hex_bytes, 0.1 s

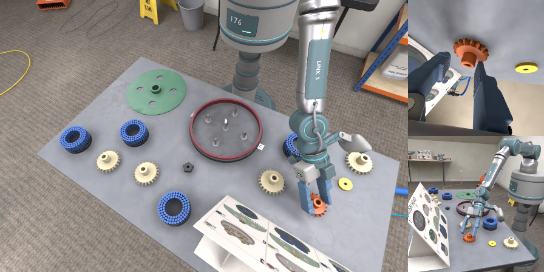R 323 656 160, 32 74 -59, 88 1 48, 51. Base. Camera 694, -4 86 51, 100 5 0

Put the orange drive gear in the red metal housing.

8008008008008008006EF800800800
